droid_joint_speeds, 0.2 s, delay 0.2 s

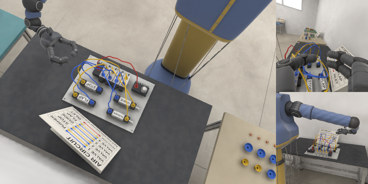R joints 49 77 -67 85 -33 67 120, 710 -490 356, 15 97 -18, 98 -12 16, 27, tips 0 -25 158, 15 24 160, -15 24 160. Torso joints 924. Base. Camera 977 -18 1251, -33 -9 -94, -53 84 10

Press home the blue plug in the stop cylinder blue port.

[0.50, -0.30, -0.26, -0.24, -0.77, -0.17, -0.79, 0.82, 0.000, 0.000, 0.000, 0.000, 0.000, 0.000, 0.000, 0.000, 0.000, 0.003, 0.000, 0.000, 0.00]
